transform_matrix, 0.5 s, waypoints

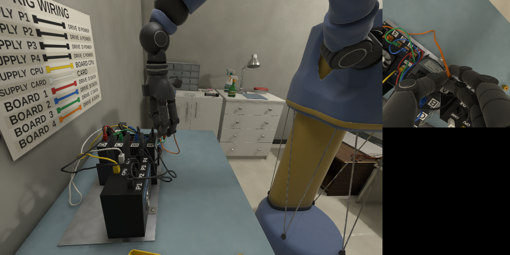R 282 -945 990, -1 8 -100, 79 61 4, 0, tips 0 -7 176, 15 12 179, -15 4 176. Base. Camera 787 -902 1231, -91 9 -41, 7 100 7
matrix: -0.607 0.795 -0.007 0.282 0.792 0.606 0.076 -0.945 0.065 0.041 -0.997 0.990; gripper: 0.000; thumb: 0.000 -0.007 0.176; index: 0.015 0.012 0.179; middle: -0.015 0.004 0.176
base: 0.000 0.000 0.000

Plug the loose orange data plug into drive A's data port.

matrix: -0.773 0.634 -0.021 0.283 0.630 0.771 0.091 -0.944 0.074 0.057 -0.996 0.990; thumb: 0.000 0.006 0.169; index: 0.015 -0.004 0.173; middle: -0.015 -0.001 0.173
